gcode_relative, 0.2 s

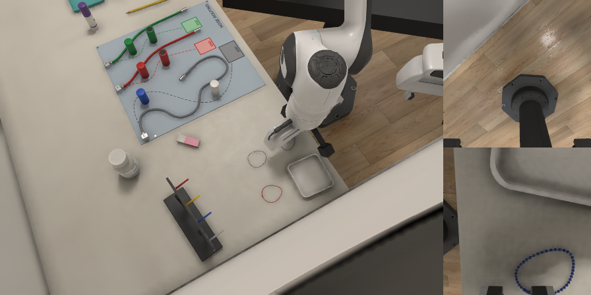R 664 -183 25, 0 0 -100, 74 -67 0, 20. L 564 100 131, 0 0 -100, 0 -100 0, 80. Camera 1010 -285 743, -34 -10 -93, -22 98 -3

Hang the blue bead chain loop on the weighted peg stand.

T1 G91 G1 X0.4 Y0.4 Z-10.8
T2 G91 G1 X0.0 Y0.1 Z0.0
